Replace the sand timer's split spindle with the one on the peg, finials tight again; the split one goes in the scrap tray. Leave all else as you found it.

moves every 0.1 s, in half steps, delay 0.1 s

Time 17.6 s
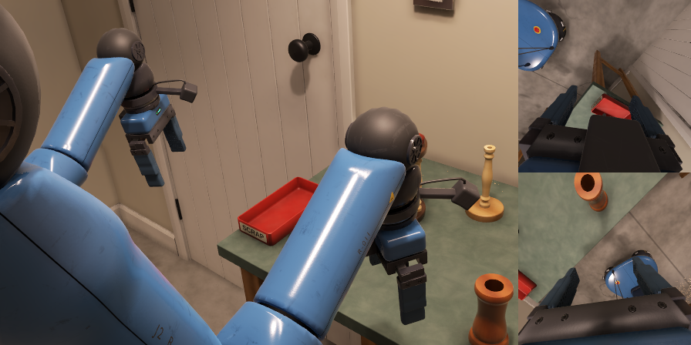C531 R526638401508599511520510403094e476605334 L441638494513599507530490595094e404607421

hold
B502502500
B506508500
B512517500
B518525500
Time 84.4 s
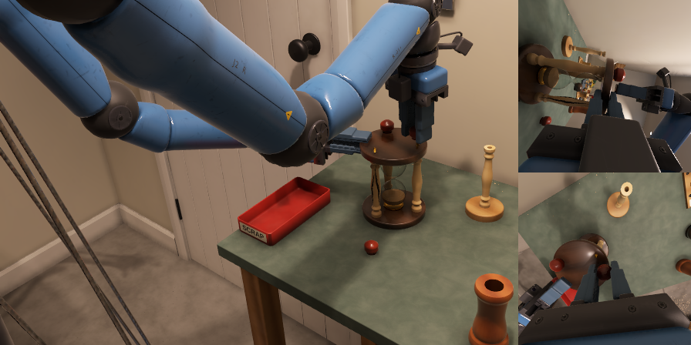C531 R551630484505600506551503414024e498588424 L534640500589500455500400500013e423603486

R480516435514532492500
R482532446510532493500
R486560458501532502500
R488586467494532509500
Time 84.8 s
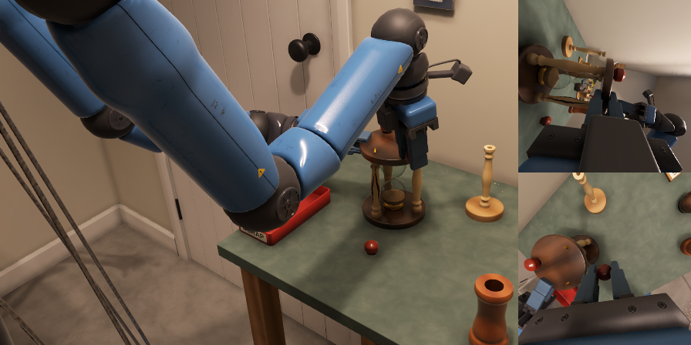C531 R547636470513598513529509405024e487600409 L534640500590500456500400500013e423603486

R491600477490532513500
R492604486491530514500
R494602489492530513500
R494596489493528510500
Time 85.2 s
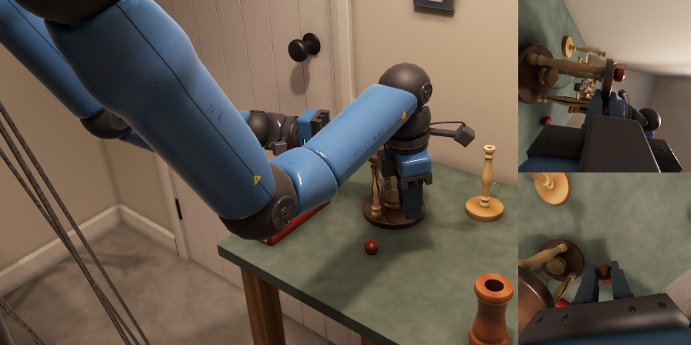C531 R545658466505600504504504400024e485602406 L534640500590500456500400500013e423603486

R495574494495518506500
R498550497498510504500
R499534498
R499524498500500500516
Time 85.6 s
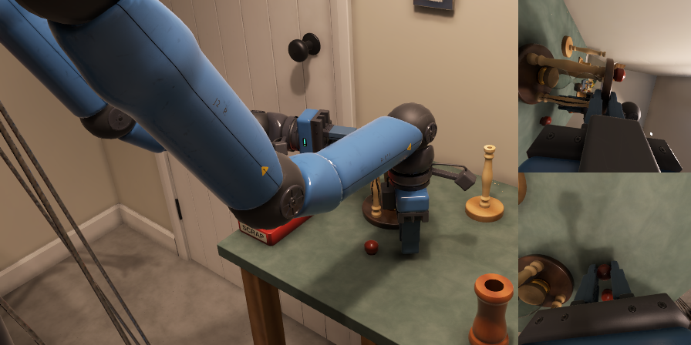C531 R544674464500600500491500400024e488600409 L534640500590500456500400500013e423603486

R500514500
hold
hold
hold
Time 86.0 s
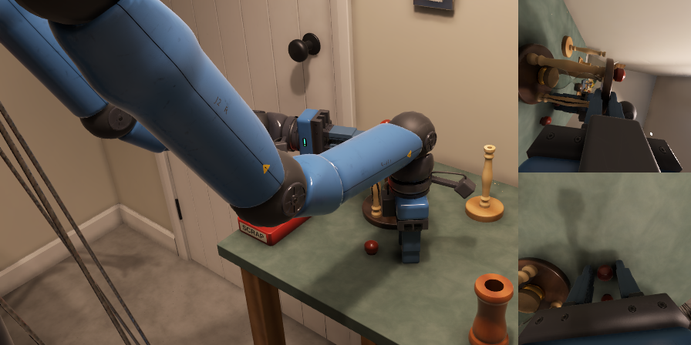C531 R544676464500600500492500400040e489599409 L534640500590500456500400500013e423603486

hold
R500490500502506499500
R500478500502512499500
R500460503504520499500
R501446504508530497500
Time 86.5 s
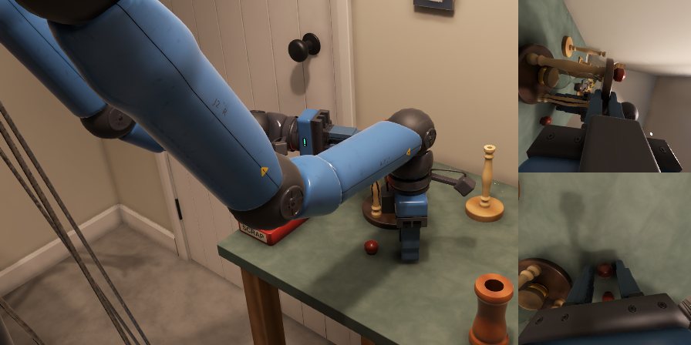C531 R544674464500600501487501401040e488600408 L534640500590500456500400500013e423603486

R501440504508534497500
R502436506509536498500
R500436507509536498500
R502436509508536497500
